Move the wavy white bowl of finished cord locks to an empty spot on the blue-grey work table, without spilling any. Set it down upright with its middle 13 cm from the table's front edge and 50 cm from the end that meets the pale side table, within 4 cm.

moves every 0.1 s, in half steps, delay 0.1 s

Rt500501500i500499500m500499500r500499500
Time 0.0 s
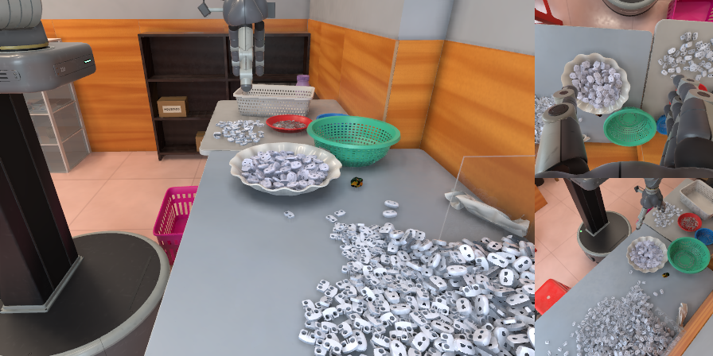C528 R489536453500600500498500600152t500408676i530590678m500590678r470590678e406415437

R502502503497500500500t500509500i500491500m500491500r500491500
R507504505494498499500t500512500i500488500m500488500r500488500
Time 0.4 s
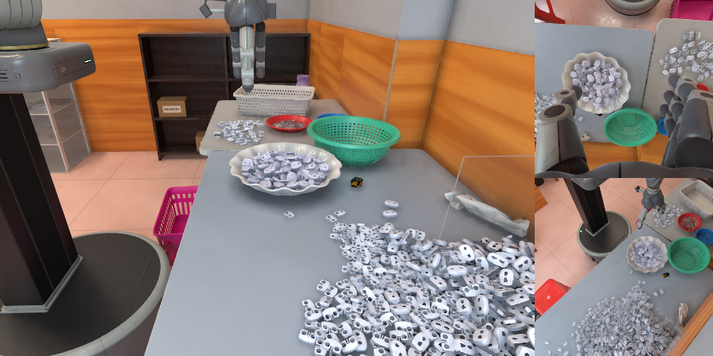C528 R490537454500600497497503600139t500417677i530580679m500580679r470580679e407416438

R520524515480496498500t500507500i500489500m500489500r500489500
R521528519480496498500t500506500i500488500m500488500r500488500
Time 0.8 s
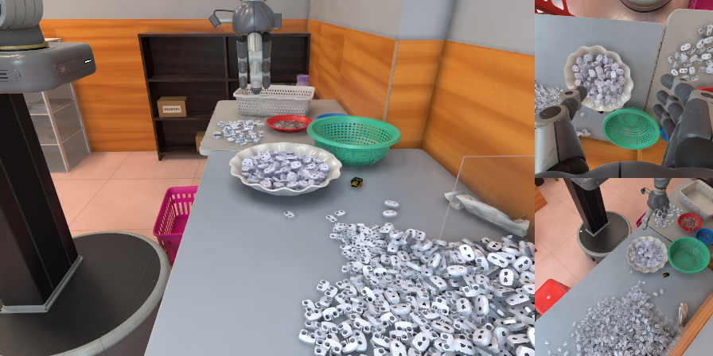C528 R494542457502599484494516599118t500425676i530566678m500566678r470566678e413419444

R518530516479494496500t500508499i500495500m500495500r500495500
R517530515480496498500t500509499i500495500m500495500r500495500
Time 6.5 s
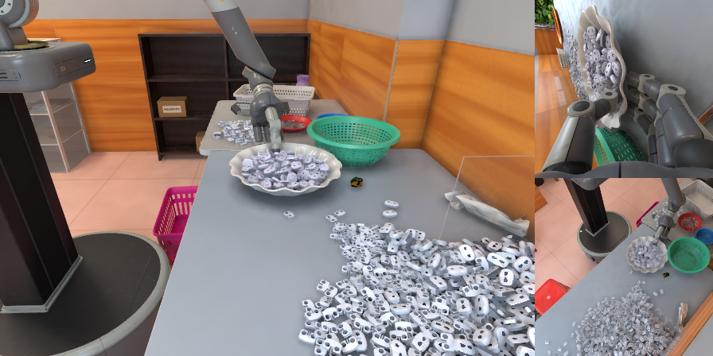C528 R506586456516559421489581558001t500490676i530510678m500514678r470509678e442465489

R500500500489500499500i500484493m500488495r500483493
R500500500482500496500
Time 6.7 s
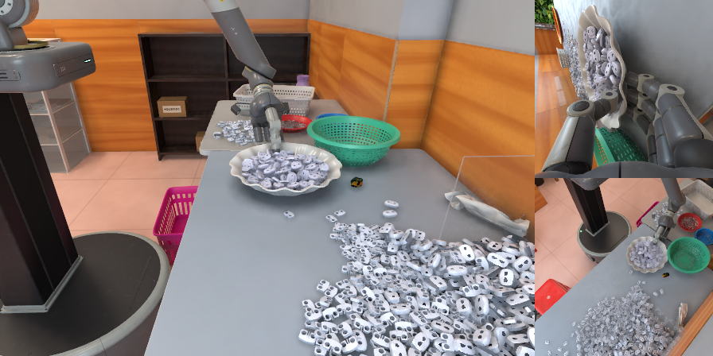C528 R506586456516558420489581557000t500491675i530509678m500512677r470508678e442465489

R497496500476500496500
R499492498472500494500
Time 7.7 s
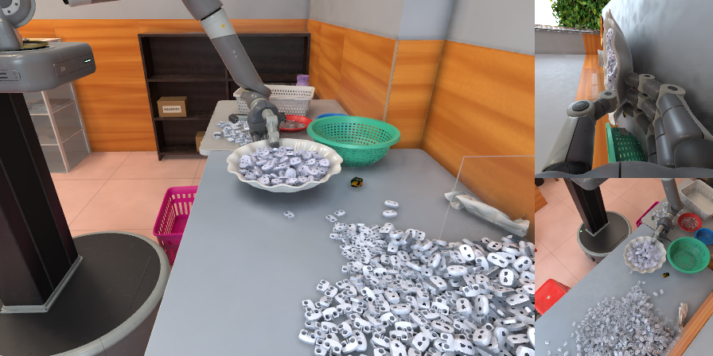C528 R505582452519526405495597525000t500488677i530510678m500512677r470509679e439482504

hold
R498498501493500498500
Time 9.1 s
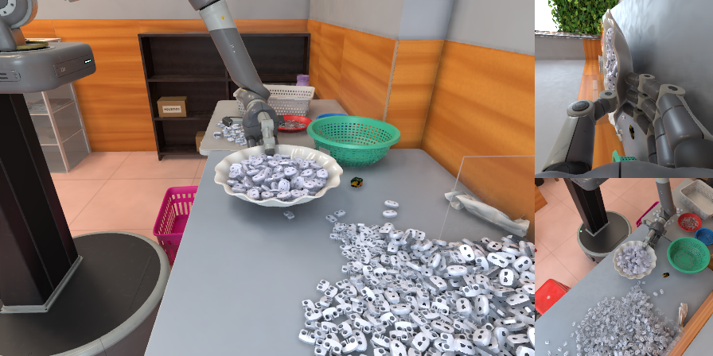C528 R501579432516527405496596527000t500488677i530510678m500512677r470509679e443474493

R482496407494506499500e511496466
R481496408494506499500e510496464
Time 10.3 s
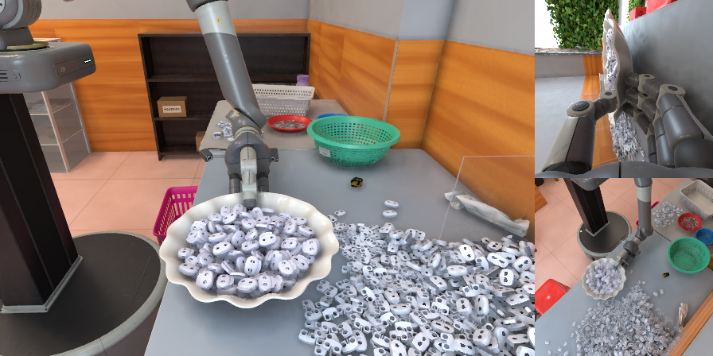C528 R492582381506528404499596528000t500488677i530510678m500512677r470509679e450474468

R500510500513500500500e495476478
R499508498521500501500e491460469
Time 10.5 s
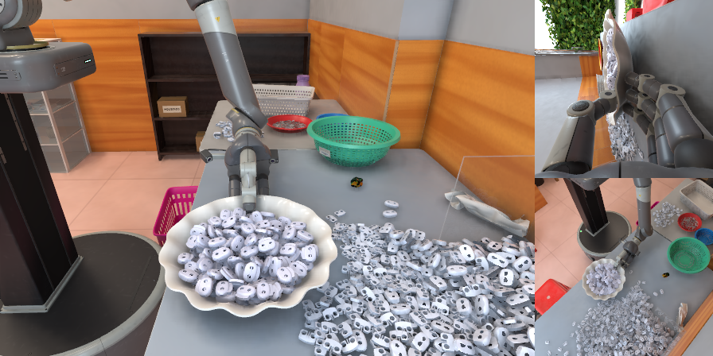C528 R492583381506532405498595532000t500488677i530510678m500512677r470509679e450473466

R499506498524500501500e486450460
R499504498526500500500e484450454
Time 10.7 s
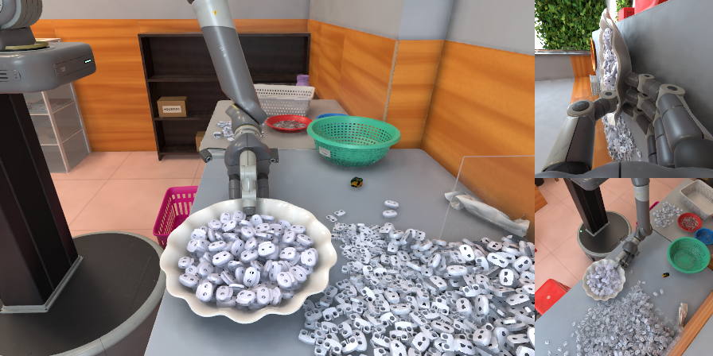C528 R492585380506540408498592540000t500489676i530509678m500511677r470508678e449468462

R499504498527500502500e481452454
R500498497522500503500e482458458
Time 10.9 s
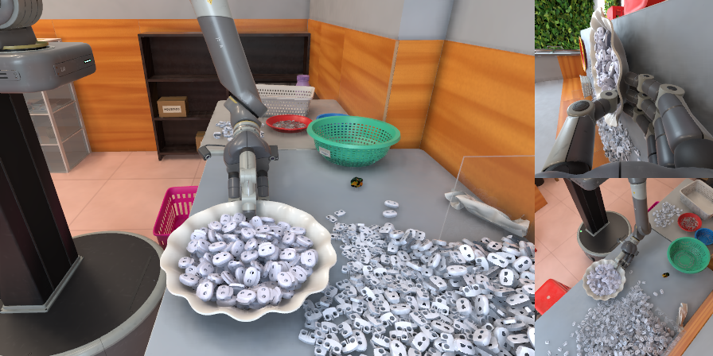C528 R492586380506549413497587549000t500490676i530509678m500511677r470508678e447463456

R499498498513502500500e487474474
Re494488492
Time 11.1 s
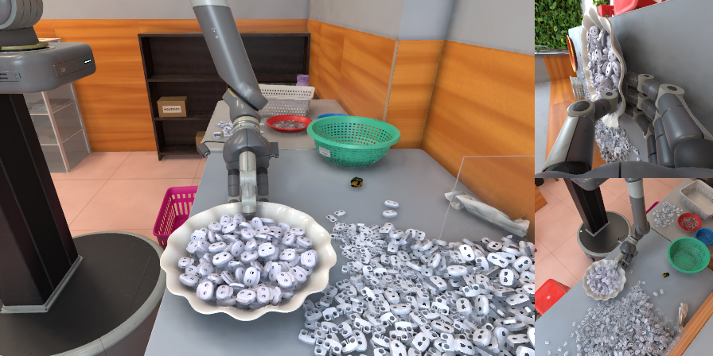C528 R492586380505557418496582557000t500490675i530509678m500511677r470508678e446459452

R501500502500500500500e498496501
Re498496501
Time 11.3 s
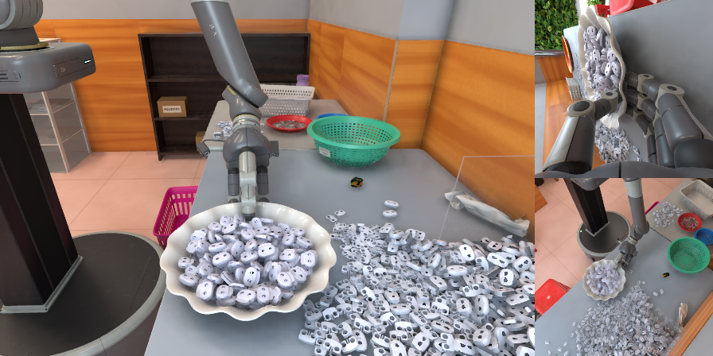C528 R492586380505559419497581558000t500491675i530509678m500511677r470508678e445458450

Re498496501
Re498496501
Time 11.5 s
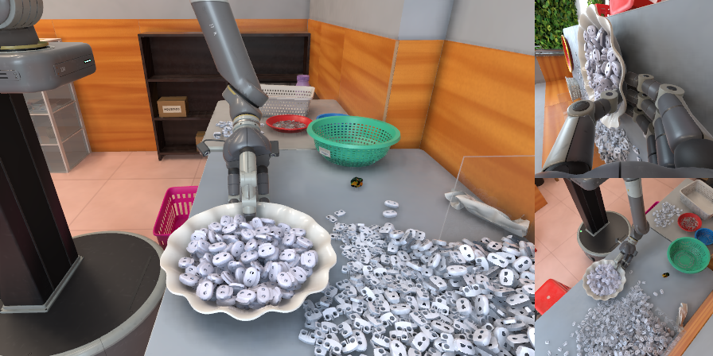C528 R492586380505559419496581559000t500491675i530509678m500511677r470508678e445458450

Re498496501
R500500500506500501500e498496501
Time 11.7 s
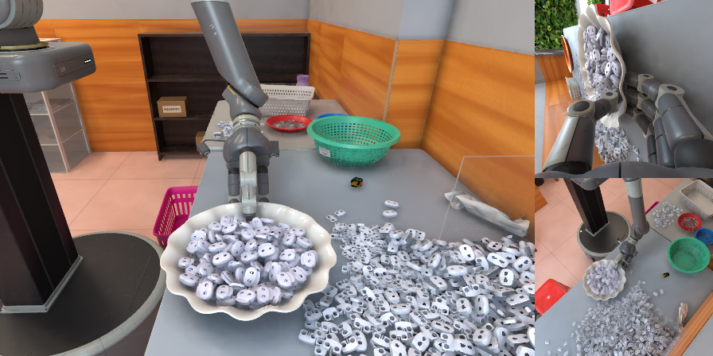C528 R492586380505559419497581559000t500491675i530509678m500511677r470508678e445458450

R500498500t500521488i500488495m500491496r500487494e495490497
R500496500507500499500t500510495i500494498m500494499r500494497e493488488
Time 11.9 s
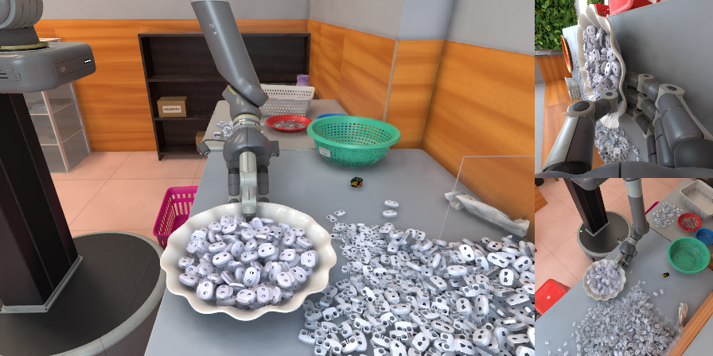C528 R492586380505560420496580560000t500491675i530509678m500511677r470508678e445457451

R500494500507500499500t500492500i500508500m500506501r500509500
R498490501507500499500t500488501m500506501r500507500
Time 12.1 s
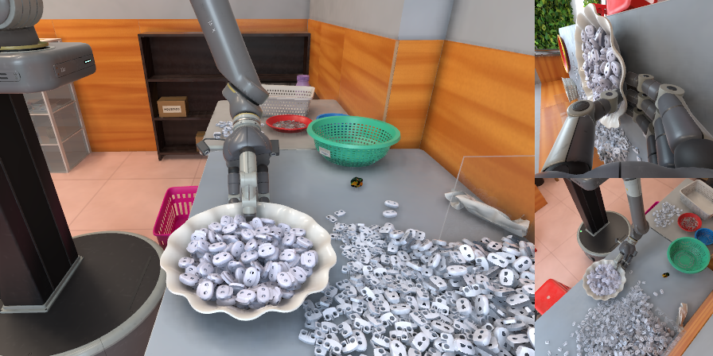C528 R492586380505562422496578562000t500490675i530509678m500512677r470508678e444456449

R499486506508500501500t500487501i500511500m500508501r500511500
R499482511512500503500i500506500r500506500
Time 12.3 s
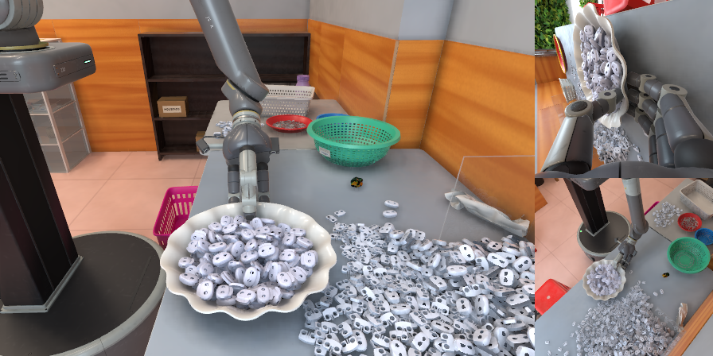C528 R492585380505564423497577564006t500486675i530514678m500516678r470513678e443454448

R498472517513500500500t500493500i500508500m500507500r500509500
R497458522510500500500i500503500m500503500r500504500
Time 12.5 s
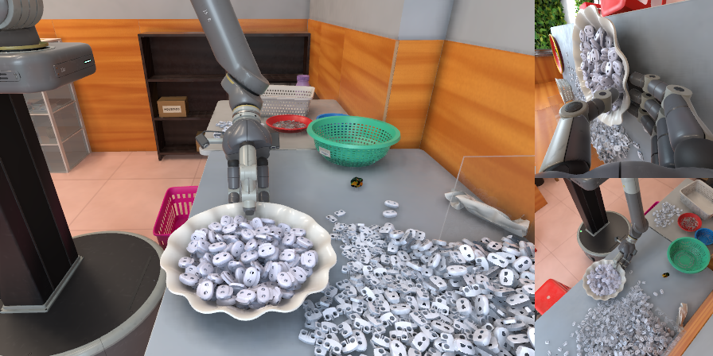C528 R492583382504567426496574567017t500478676i530519678m500519678r470518678e441451446

R499442531t500493500i500508500m500508500r500509500
R499430537i500504500m500504500r500504500
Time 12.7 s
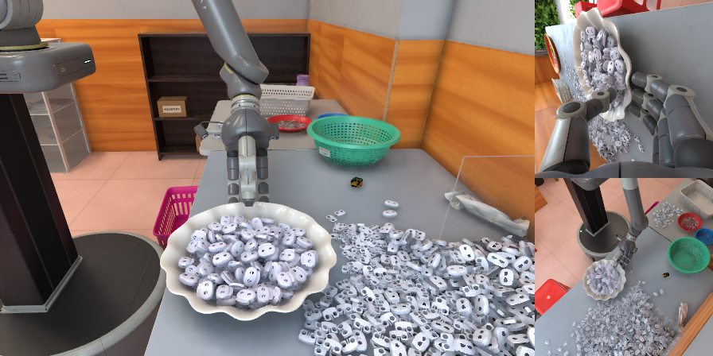C528 R492579384505570429496571570023t500476676i530522678m500522678r470522678e438446445

R498420542t500492500i500509500m500508500r500508500
R498416542t500495500i500504500m500503500r500504500
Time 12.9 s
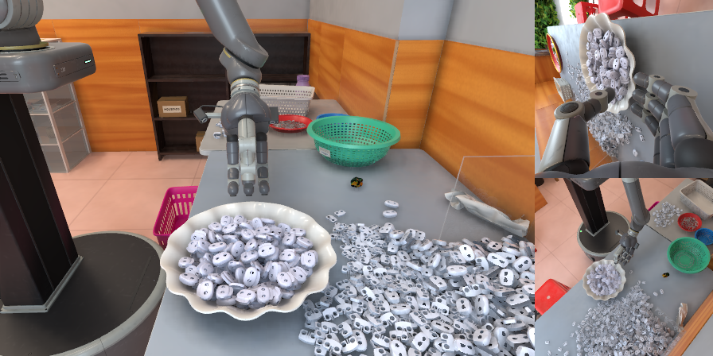C528 R491571388505571429496571571031t500472676i530526678m500526678r470526678e435440447

R497420538t500492500i500508500m500508500r500508500
R499424534t500486500i500514500m500514500r500514500
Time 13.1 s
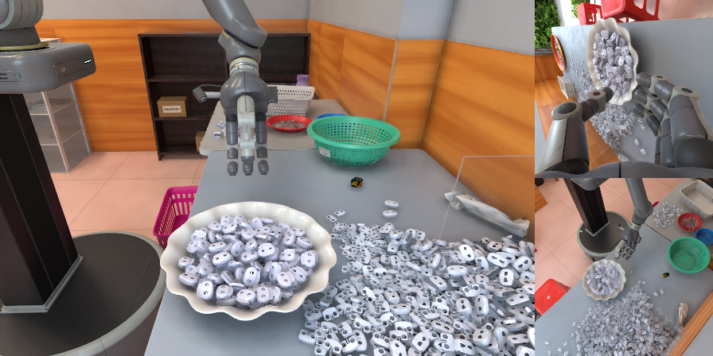C528 R491562393505571429496571571037t500468676i530530678m500529678r470529678e430433450

R500440526t500479500i500521500m500522500r500521500
R499458518t500474500i500526500m500526500r500526500
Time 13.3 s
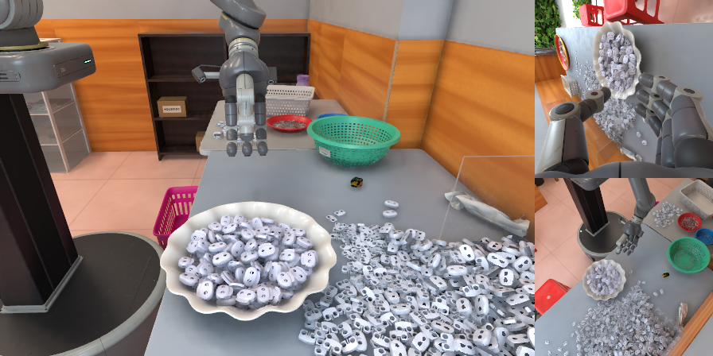C528 R491553397505571430496571571048t500463676i530535678m500534679r470535678e425428451

R500478510t500472500i500527500m500527500r500528500
Rt500474499i500528499m500527499r500525499
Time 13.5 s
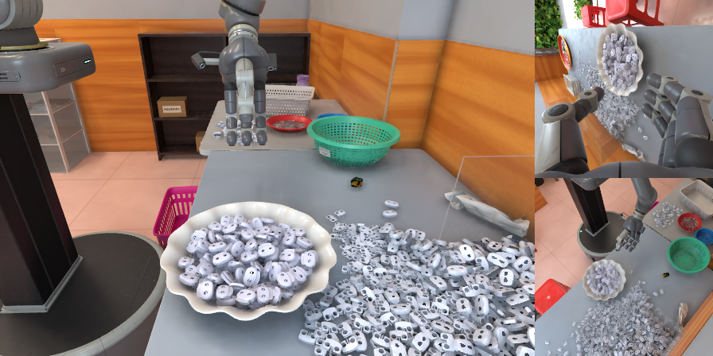C528 R491548399505571430496571571076t500450677i530549678m500550679r470549679e422425452

Rt500471499i500525500m500527499r500522500
Rt500473499i500524499m500523499r500524499
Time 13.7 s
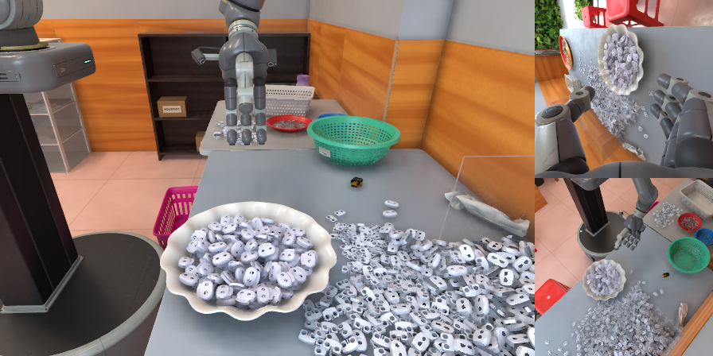C528 R491547399505571429496571571109t500434677i530567679m500566679r470566679e422425453

Rt500482500i500515500m500514500
Rm500507500
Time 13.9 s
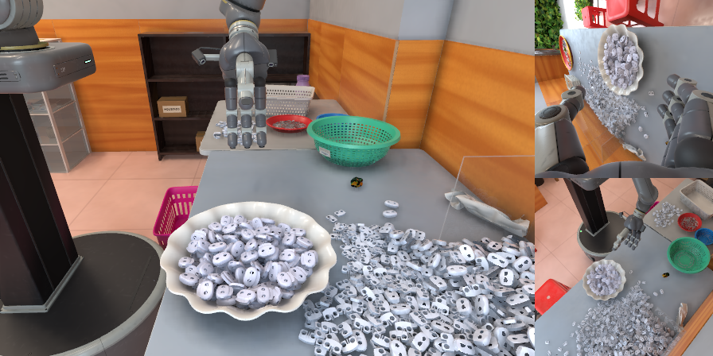C528 R491548399504571429496571571144t500417677i530583678m500584678r470581679e422425453

Rt500496499
Rt500499499
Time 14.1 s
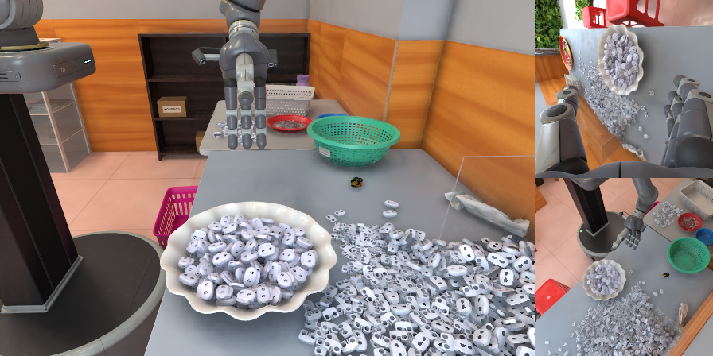C528 R491548399504571429496571570152t500409677i530591678m500590678r470590678e422425453

hold
hold
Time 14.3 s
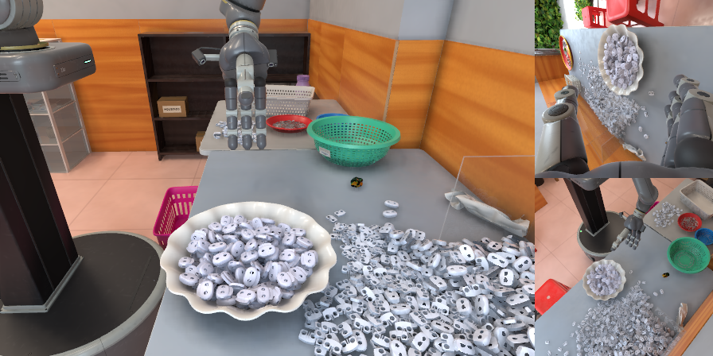C528 R491548399504571429496571570152t500408676i530590678m500591678r470590678e422425453

Rt500499500
hold
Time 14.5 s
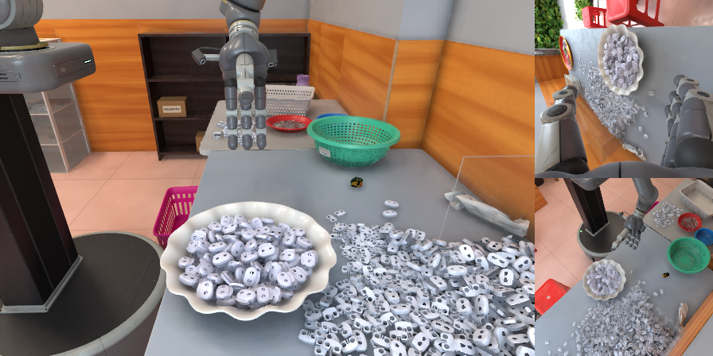C528 R491548399504571429496571570152t500408676i530590678m500591678r470590678e422425453

hold
hold
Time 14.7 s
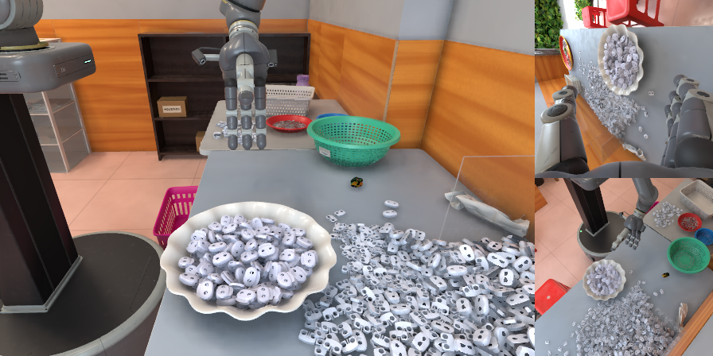C528 R491548399504571429496571570152t500407676i530590678m500591678r470590678e422425453

hold
hold
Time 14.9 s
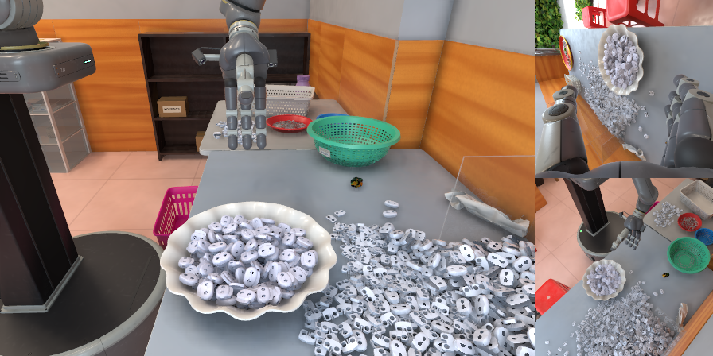C528 R491548399504571429496571570152t500407676i530590678m500591678r470590678e422425453

hold
hold
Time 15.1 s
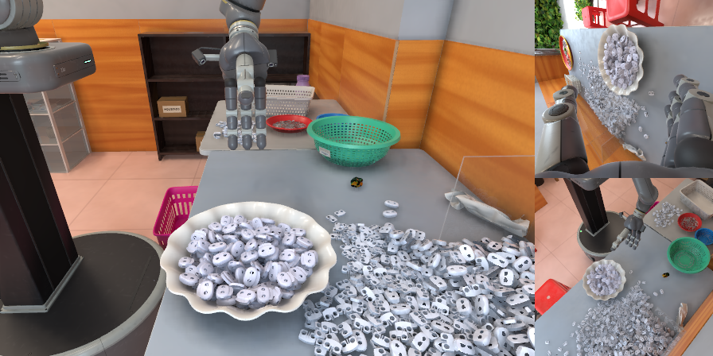C528 R491548399504571429496571570152t500407676i530590678m500591678r470590678e422425453

done
